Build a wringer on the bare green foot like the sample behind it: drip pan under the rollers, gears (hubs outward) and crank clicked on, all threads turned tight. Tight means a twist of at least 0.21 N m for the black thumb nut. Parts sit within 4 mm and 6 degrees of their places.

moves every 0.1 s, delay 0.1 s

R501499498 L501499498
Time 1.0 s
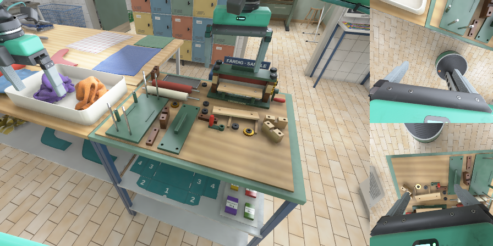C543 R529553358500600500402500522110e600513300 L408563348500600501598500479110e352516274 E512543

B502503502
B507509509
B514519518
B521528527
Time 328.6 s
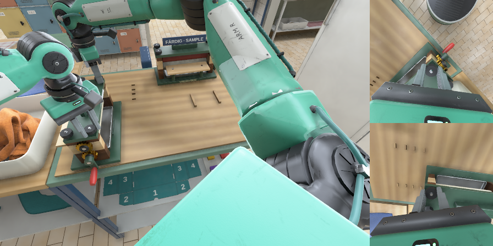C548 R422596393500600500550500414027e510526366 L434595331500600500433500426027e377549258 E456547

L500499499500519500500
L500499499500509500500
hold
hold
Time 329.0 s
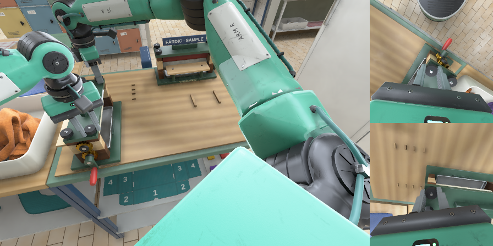C548 R422596393500600500550500413027e510526366 L434595331500600500419500442027e378550258 E456547

R500499498500501500513 L500499498500501500513
hold
hold
hold
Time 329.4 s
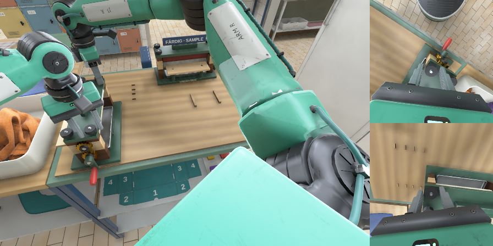C548 R422596393500600500549500413040e510526366 L434595331500600500418500442040e378550258 E456547

R500495499 L500496498
R501478500 L500482496e499489497
R501459502 L501469490e498482495
R504443508 L503474469e488486484
R506437515 L505489448
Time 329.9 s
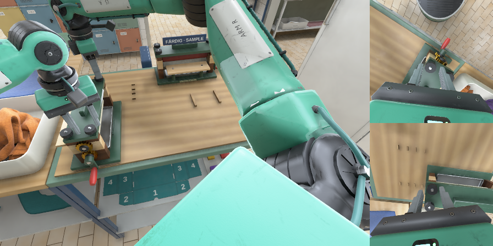C548 R422588393500600500549500413040e511523364 L434588329500600500418500442040e377545257 E456547

R506442518 L505501437
R505453516 L505505436
R504473509 L505506443
R502490502 L505505454
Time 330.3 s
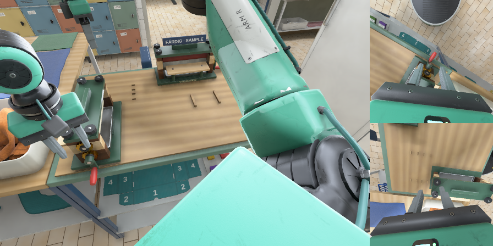C548 R424565401500600500549500413040e509516361 L436587307499600501418500442040e368545246 E456547

L504503472
L502501488
hold
hold
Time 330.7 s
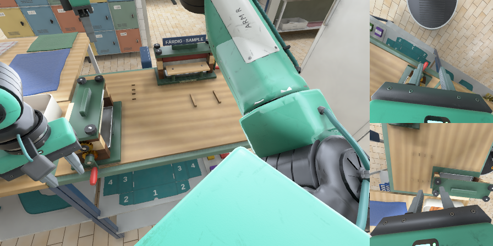C548 R425562402500600500549500413040e508516361 L437589294499600501418500442040e364546239 E456547

hold
hold
hold
hold
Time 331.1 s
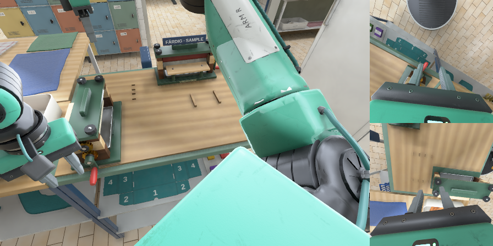C548 R425562402500600500549500413040e508516361 L437589294500600500418500442040e364546239 E456547

hold
hold
hold
hold
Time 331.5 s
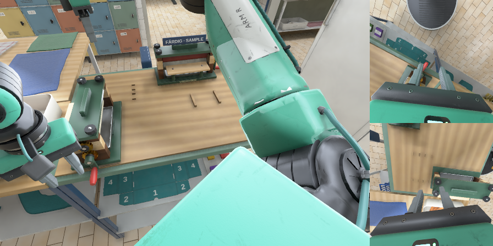C548 R425562402500600500549500413040e508516361 L437589294500600500418500442040e364546239 E456547

done
